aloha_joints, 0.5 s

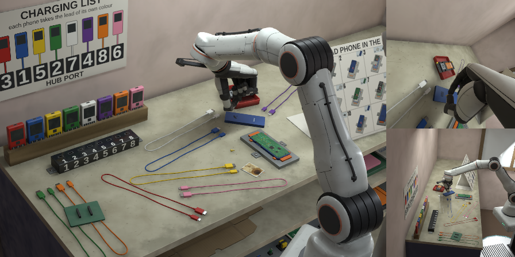R joints 26 34 84 -67 75 58, 564 -413 53, -27 -3 -96, 2 -100 3, 0, tips 25 54 155, 27 75 157, 9 62 98, -14 58 87, -31 57 78. Torso joints 422. Camera -144 1156 1139, 39 -72 -57, -85 -52 8
[0.460, 0.589, 1.465, -1.177, 1.315, 1.014, 0.00, 0.025, 0.054, 0.155, 0.027, 0.075, 0.157, 0.009, 0.062, 0.098, -0.014, 0.058, 0.087, -0.031, 0.057, 0.078, 0.422]

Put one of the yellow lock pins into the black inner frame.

[0.493, 0.674, 1.339, -1.163, 1.152, 0.707, 0.00, 0.025, 0.057, 0.154, 0.027, 0.072, 0.156, 0.009, 0.062, 0.097, -0.014, 0.058, 0.087, -0.030, 0.057, 0.078, 0.422]
